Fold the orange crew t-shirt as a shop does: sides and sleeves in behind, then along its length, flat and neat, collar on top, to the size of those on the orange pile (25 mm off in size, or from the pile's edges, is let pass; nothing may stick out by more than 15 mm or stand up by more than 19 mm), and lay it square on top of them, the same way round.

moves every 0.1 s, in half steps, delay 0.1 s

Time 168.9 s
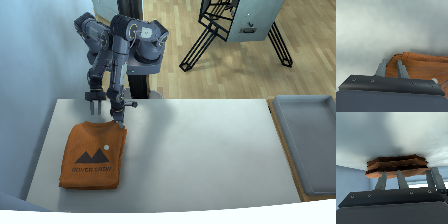C557 R404764412503550414600500503029e440667455 L442767397501598481503481402022e457641445

hold
L500498500500500500496e514502491
L500498500497500500500e508502494
L499498499494500500500
hold
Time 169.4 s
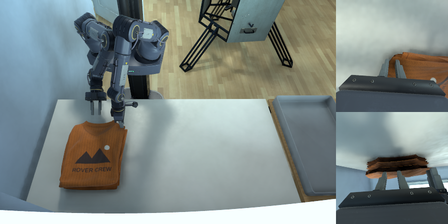C557 R404764412503550414600500503029e440667455 L442767397500598479503479402017e460641444

Le508502494
L501500501500500500497e517502488
L501500499496500499500e504502496
L501500499492500500500
hold
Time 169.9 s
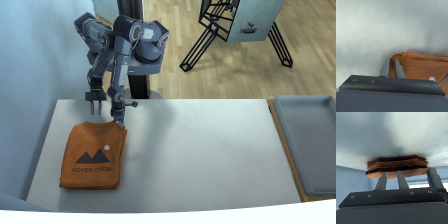C557 R404764412503550414600500503029e440667455 L442767396501597476503476403014e460641443

L500498500497500500500e501500499
L500498500499500499493e513502493
L499498499496500499493e503500497
L500496497492500500495e483500509
L500496497489500500500
